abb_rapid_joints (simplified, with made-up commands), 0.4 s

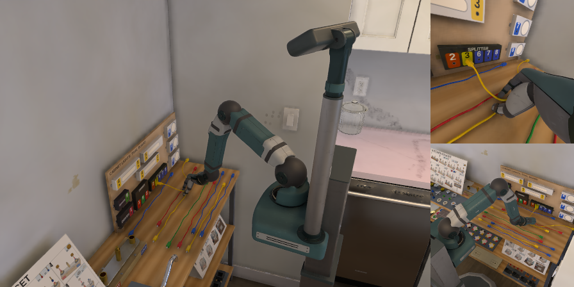R joints 22 60 108 -36 42, 616 -190 868, 43 26 -87, 58 -81 4, 8, tips 15 30 124, 15 64 125, 6 43 74. Torso joints 752. Camera -151 1131 1940, 36 -81 -47, -91 -41 0
MoveAbsJ [22.1,59.7,108.2,-36.3,41.8], v10, fine, tool0;
g_MoveTo 8.4;
Set_thumb [15.2,30.1,124.4];
Set_index [15.4,63.9,125.1];
Set_middle [6.2,43.1,73.8];
Set_torso [752.0];

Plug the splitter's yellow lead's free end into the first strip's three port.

MoveAbsJ [22.1,59.7,108.2,-36.2,41.9], v10, fine, tool0;
g_MoveTo 0.0;
Set_thumb [15.3,38.9,124.5];
Set_index [16.5,56.8,125.2];
Set_middle [6.2,43.2,74.1];
